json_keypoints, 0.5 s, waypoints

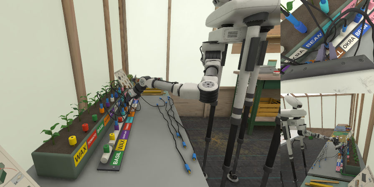R 805 31 85, 60 -40 -69, -57 -82 -1, 13. Base. Camera 630 975 413, 9 -96 -28, -100 -8 -2
{"arm": {"points": [732.9, 79.1, 168.2, 814.0, 44.4, 85.2, 795.4, 17.5, 84.8]}, "base": [0.0, 0.0, 0.000]}

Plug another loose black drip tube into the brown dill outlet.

{"arm": {"points": [735.5, 78.2, 158.9, 809.8, 39.3, 72.6, 798.5, 22.8, 72.5]}}
